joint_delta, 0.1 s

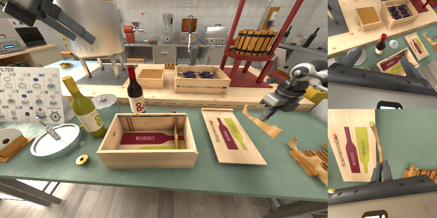R joints 87 68 -83 85 -92 90 4, 475 -427 125, 7 1 -100, 21 -98 1, 7. L joints 86 49 -31 97 -93 102 8, 490 245 417, 57 -42 -71, -60 -80 1, 110. Torso joints 407. Base. Camera 126 1 451, 78 1 -63, 1 -100 0

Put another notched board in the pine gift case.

R500501500501500499500493 L501500500500500501501500 B500500554
